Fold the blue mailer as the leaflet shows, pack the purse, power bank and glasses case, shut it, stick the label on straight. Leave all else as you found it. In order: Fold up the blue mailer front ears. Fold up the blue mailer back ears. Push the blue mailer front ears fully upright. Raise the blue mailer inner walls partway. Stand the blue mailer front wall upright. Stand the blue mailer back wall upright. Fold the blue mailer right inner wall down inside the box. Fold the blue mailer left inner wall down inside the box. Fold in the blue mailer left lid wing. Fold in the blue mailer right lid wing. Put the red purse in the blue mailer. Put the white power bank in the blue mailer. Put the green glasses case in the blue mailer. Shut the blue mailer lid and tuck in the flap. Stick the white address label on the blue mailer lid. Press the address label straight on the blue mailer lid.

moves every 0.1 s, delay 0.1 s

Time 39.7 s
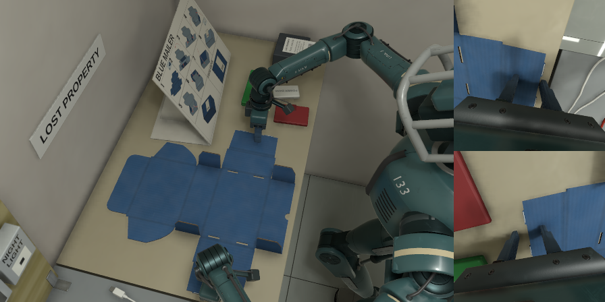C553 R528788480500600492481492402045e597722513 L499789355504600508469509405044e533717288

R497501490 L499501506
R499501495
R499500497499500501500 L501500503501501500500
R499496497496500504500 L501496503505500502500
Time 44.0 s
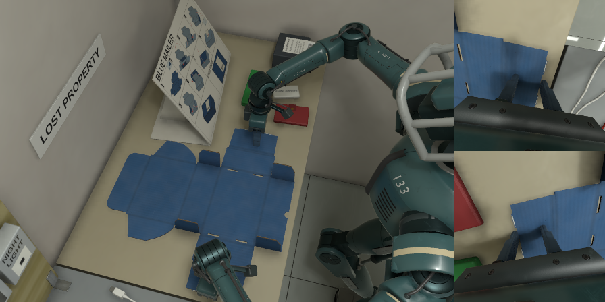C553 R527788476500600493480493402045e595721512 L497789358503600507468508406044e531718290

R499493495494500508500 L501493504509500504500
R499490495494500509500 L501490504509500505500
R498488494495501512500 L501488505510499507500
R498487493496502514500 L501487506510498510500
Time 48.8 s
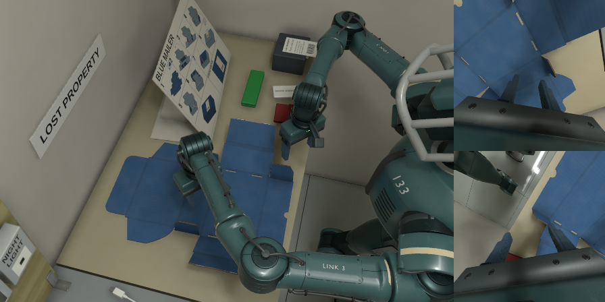C553 R553759441500600500412500453074e586709508 L486762406500600500414500449036e519707338

R522510489499519500500 L495516515500518503500
R518512490499519500500 L496517514499518503500
R514516492500520500500 L496518514499518503500
R510518493500519500500 L496518513500518503500
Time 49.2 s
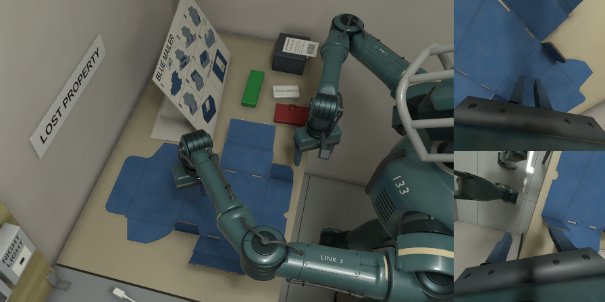C553 R562763437500600500402500480074e586711508 L484769413496600500404496474020e520710345

R507520494500519500500e496506497 L495518513500518503500
R506521495500520500500e497507498 L495518513500518503500
R505521495500520500500e497511498 L497519514500518503500
R505521496500519500500 L496518514500518504500
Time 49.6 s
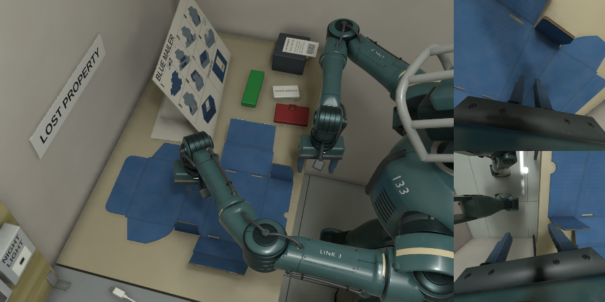C553 R565772434500600500400500509074e584714507 L482777418492600501400492500020e522714351

R503515497500513500500 L496519512499516503500
R502507498500506500500 L497520510500513502500
L498523506500508502500
R500500500 L499525502
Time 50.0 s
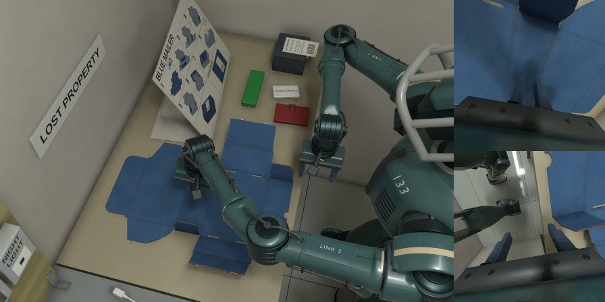C553 R566777433500600500403500524074e583719506 L481786423489599503403489522020e524719357

L500518501e502506504
L500510500
hold
hold
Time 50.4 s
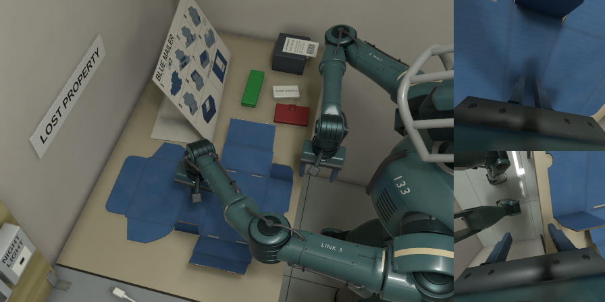C553 R566777433500600500403500524074e583719506 L480789423488599503404488523020e525721359

hold
hold
hold
R498500501
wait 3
R489500504
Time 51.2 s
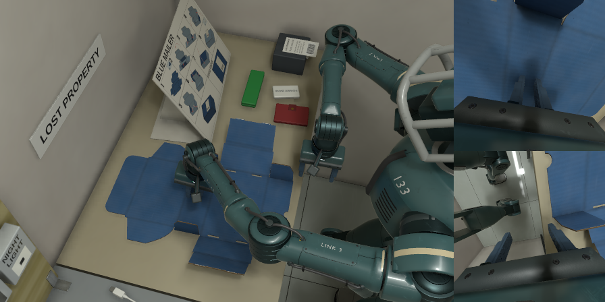C553 R566777433500600500403500524074e583719506 L480789423488599503404488523020e525721359

R479499507500499500500
R476491507
R476483506
R471481506500500502500
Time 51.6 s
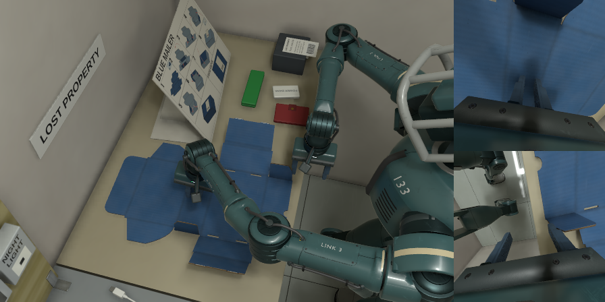C553 R560775435500600500403500523074e583717506 L480789423488599503404487523019e525721359

R466485507500500503500
R462492508501500507500
R462500509503500510500
R462505509503500513500
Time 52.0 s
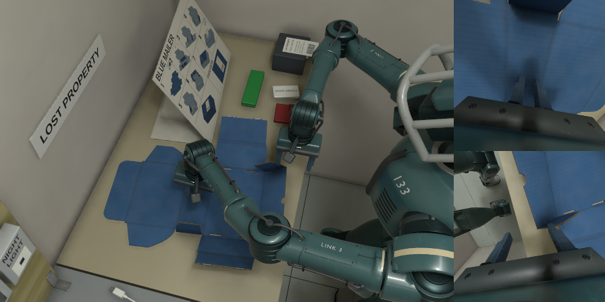C553 R548769438496600500403496523074e582714505 L480789424487599503404487523019e525721359

R462509509503500513500e498501499
R460509507502500509500e493500495
R461507501501500503500
R469509483499500497500
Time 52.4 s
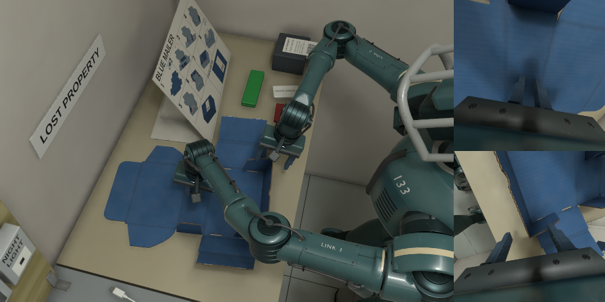C553 R532771441480598505405479523074e580714504 L480789424487599503404487523019e525721359

R480515467498500494500
R487527467498500491500
R492537479497500488500
R496540490497500487500
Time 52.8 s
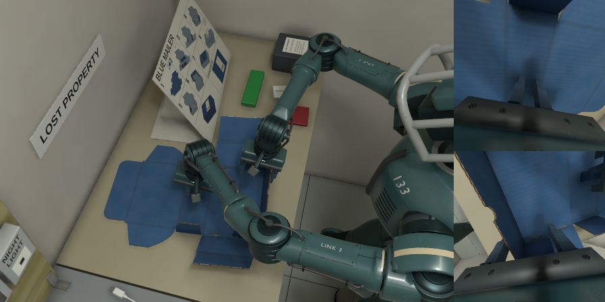C553 R523777431488599503403488523075e569718494 L480789423487599503404487523019e525721359

R498535497497501489500 L502508499
R499521500 L498496493500500501500
L492483485501500503494
L480477477502499505500
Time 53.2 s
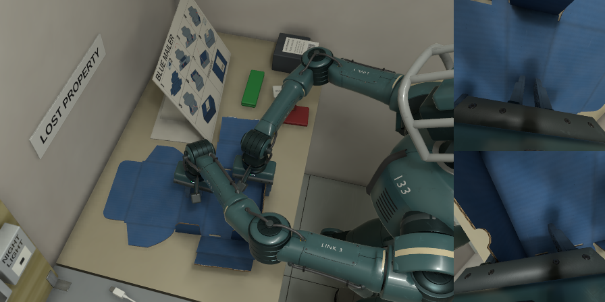C553 R521788428500600499403500524075e566724489 L480788423487599503404486523020e524720357

R503513502 L473478473502499505500
R503513502500500495500 L469484471501500505500
L469487469501500505500
L476493465501500504500e495494470
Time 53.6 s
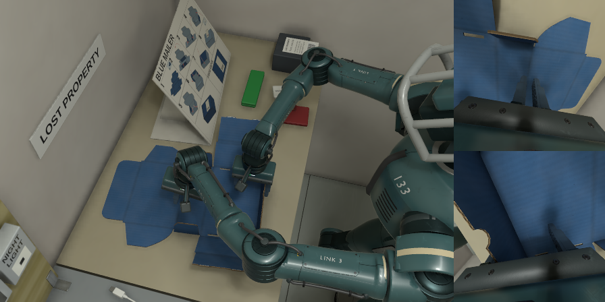C553 R521788428499600499403499524075e566724489 L470779412479598505405478522013e520716346

L484497463e497493466
L492500475500500501500
hold
R505513502
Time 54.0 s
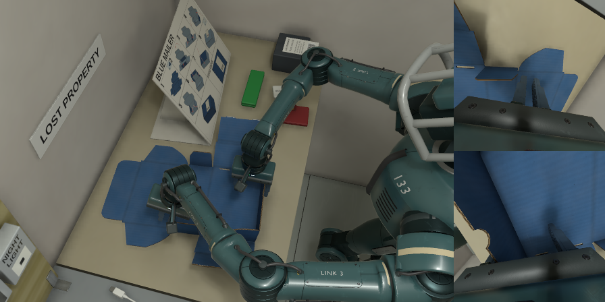C553 R521788428499600500403499524075e565723488 L463777398475597506406474522013e519713334

hold
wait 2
L499502501
L498502501
hold
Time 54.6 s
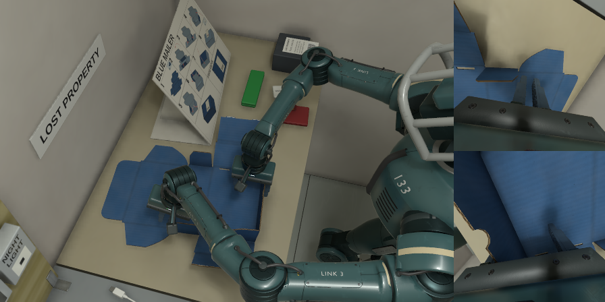C553 R521788428498600499403499524075e565723488 L463777398475597506406474522013e519713334

hold
hold
R505514502499500494500 L496502497500496500500
R505515502499500493500 L495502493500492500500
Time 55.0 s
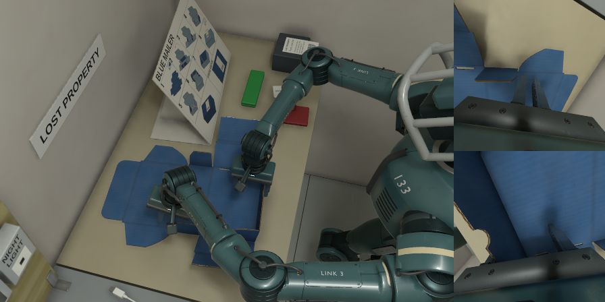C553 R521788428499600499403499524075e565723488 L463777398475597506406474522013e519713334

L503502492
L514501494500498500500
L519493496500499503500
L521485497501500506500
